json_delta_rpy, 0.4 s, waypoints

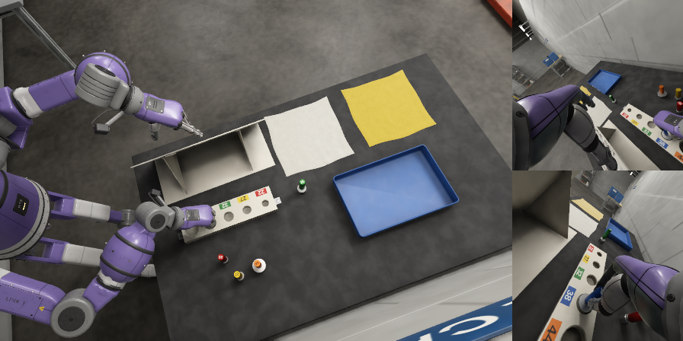R 577 -24 77, 1 -1 -100, 97 22 0, 5, tips 17 33 124, 17 61 125, 7 45 63, -10 43 55. L 569 121 384, 0 0 -100, -100 0 0, 72, tips 15 12 123, 15 -105 124, 6 -44 74, -10 -41 66. Base. Camera 838 -273 1092, -9 38 -92, 100 0 -10

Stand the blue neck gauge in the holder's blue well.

{"right": {"position": {"x": 0.3, "y": 0.3, "z": 0.5}, "rotation": {"roll": 0.4, "pitch": -0.3, "yaw": -0.4}, "grip": 0.05, "thumb": {"thumb_x": 0.0, "thumb_y": -0.9, "thumb_z": 0.0}, "index": {"index_x": 0.7, "index_y": 0.7, "index_z": 0.2}, "ring": {"ring_x": 0.0, "ring_y": 0.0, "ring_z": -0.1}}, "left": {"position": {"x": 0.1, "y": 0.4, "z": 0.8}, "rotation": {"roll": 0.2, "pitch": 0.1, "yaw": 0.0}, "thumb": {"thumb_x": -0.1, "thumb_y": -0.3, "thumb_z": 0.1}, "index": {"index_x": 0.4, "index_y": -0.2, "index_z": 0.5}, "middle": {"middle_x": 0.0, "middle_y": 0.0, "middle_z": -0.1}, "ring": {"ring_x": 0.3, "ring_y": 0.2, "ring_z": 0.6}}}
